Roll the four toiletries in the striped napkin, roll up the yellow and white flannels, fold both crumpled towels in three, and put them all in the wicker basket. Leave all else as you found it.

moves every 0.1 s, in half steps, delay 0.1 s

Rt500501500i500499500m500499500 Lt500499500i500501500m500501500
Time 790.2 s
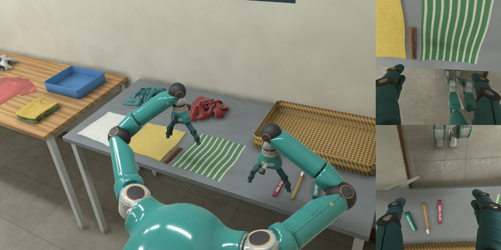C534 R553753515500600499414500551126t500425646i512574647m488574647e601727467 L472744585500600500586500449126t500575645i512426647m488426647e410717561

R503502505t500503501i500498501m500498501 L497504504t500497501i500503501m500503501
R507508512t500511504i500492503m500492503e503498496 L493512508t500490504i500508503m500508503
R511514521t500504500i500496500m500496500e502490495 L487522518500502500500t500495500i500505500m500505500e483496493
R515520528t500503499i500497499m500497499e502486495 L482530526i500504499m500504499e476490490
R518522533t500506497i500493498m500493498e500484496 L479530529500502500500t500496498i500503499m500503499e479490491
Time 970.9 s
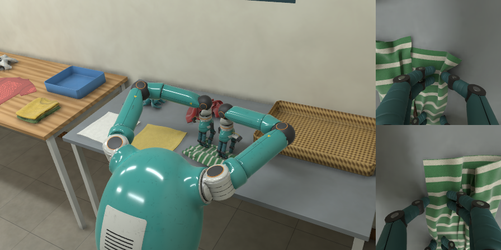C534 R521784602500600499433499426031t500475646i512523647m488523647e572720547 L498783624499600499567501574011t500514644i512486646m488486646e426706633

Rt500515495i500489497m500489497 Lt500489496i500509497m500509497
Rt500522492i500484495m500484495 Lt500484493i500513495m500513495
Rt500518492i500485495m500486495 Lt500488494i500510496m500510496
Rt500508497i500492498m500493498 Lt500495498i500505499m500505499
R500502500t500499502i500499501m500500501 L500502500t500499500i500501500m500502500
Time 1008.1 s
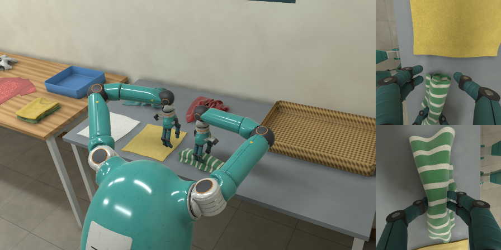C534 R492775589497600497437496423028t500477645i512523646m488522646e551718541 L457765611500600500551500586059t500539646i512462647m488463647e383694612

R501482502
R501482502
R501484502
R500490500
R500494500
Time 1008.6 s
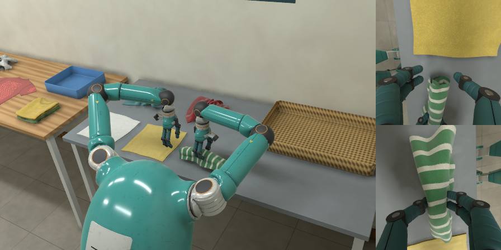C534 R493771590497600497437496423028t500477645i512523646m488522646e550716541 L457765611500600500551500586059t500539646i512462647m488463647e383694612

hold
hold
hold
hold
hold
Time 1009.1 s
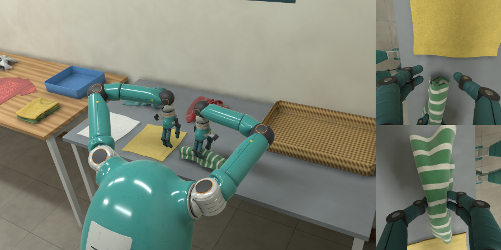C534 R493771590497600497437496423028t500477645i512523646m488522646e550716541 L457765611500600500551500586059t500539646i512462647m488463647e383694612

hold
hold
hold
hold
hold
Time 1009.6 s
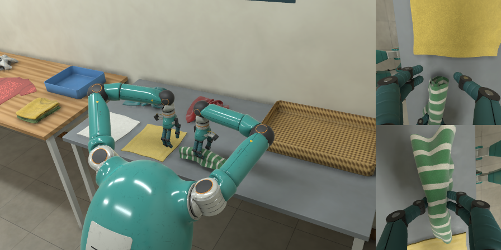C534 R493771590497600497437496423028t500477645i512523646m488522646e550716541 L457765611500600500551500586059t500539646i512462647m488463647e383694612

R503494501502502499500 L495496503
R507484501501506497500 L488490504
R513474500501510497500e503476489 L483484507
R515468499502514499500 L478482510
R518464499504514498500 L473482510
